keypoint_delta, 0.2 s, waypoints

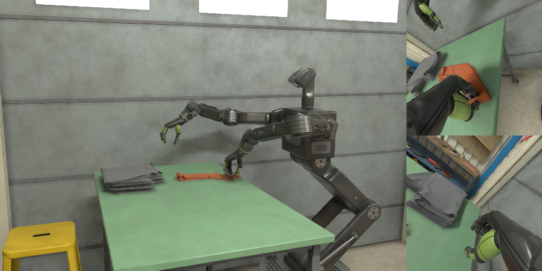R -180 351 2027, -17 98 -6, -95 -18 -26, 40, tips 15 19 125, 21 74 126, 4 74 125, -13 75 122, -28 76 109. L 154 487 1830, 4 100 -3, 86 -5 -52, 2, tips 17 -43 121, 21 -60 124, 4 -61 124, -12 -58 122, -28 -59 109. Base. Camera 1329, 0 16 99, 100 0 0

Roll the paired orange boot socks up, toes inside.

R500500500496500499504501502t500500500i500500500m500500500r500500500l500500500 L488500508517496489525499484t502480490i499516495m500507498r500501500l500500500
